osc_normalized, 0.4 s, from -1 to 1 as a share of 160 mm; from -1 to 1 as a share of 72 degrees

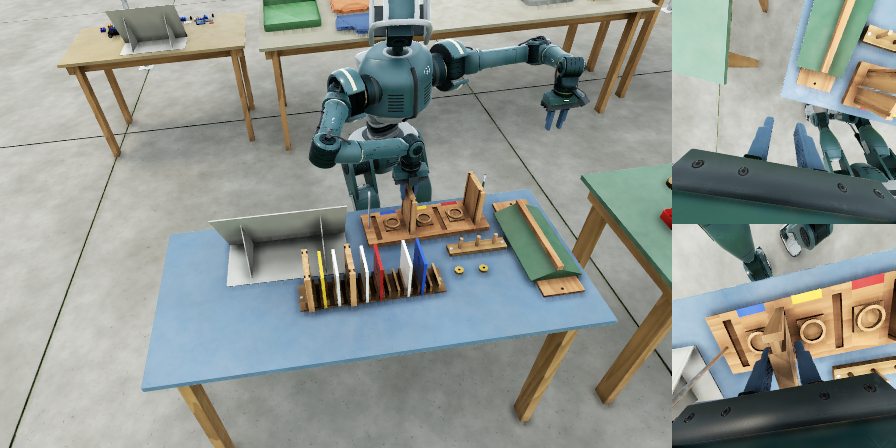R 326 -123 137, 0 0 -100, 30 95 0, 30. L 430 380 311, 0 0 -100, -30 -95 -1, 30. Base. Camera 1344 -846 1203, -66 28 -69, 44 89 -5

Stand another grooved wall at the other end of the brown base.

[0.001, 0.000, 0.206, 0.000, 0.000, 0.000, 0.46, 0.000, 0.000, 0.000, 0.000, 0.000, 0.000, 0.46, 0.000, 0.000, 0.000]
